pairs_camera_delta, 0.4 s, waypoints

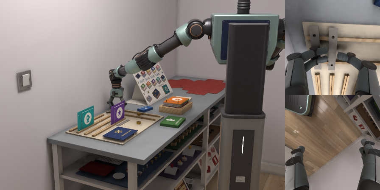R 730 -54 2557, 3 97 26, -32 -23 92, 126, tips 0 -82 142, 12 80 144, -12 79 144. L -161 94 2363, 2 96 28, 88 12 -46, 21, tips 0 20 129, 12 -18 130, -12 -18 130. Base. Camera 741, 0 -96 -26

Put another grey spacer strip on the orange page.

R: position x=+0 y=+0 z=-1 rotation rx=+0.2 ry=+0.0 rz=+0.1 thumb thumb_x=+0 thumb_y=+1 thumb_z=+1 index index_x=+0 index_y=+0 index_z=+0 middle middle_x=+0 middle_y=+0 middle_z=+0 | L: position x=+0 y=+6 z=+2 rotation rx=+0.0 ry=+0.0 rz=+0.2 grip=-2 thumb thumb_x=+0 thumb_y=-3 thumb_z=+0 index index_x=+0 index_y=+2 index_z=+0 middle middle_x=+0 middle_y=+2 middle_z=+0 | base forward=+0 left=+0 turn_left=+0.0
